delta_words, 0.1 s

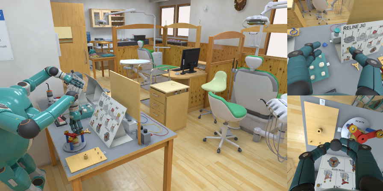R -421 640 1084, 2 100 -1, -73 3 68, 23, tips 0 -20 145, 12 19 146, -12 20 147. L -519 489 1554, 80 57 18, 25 -5 -97, 73, tips 0 46 145, 12 -45 147, -12 -44 147. Base. Camera 801, 0 35 94, 100 1 0

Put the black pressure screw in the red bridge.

R left 14 away 19 ccw 22 close 15t500512496i500491497m500489497 L up 2 tipaway 0 open 1t500501500i500499500m500500500 B500500500
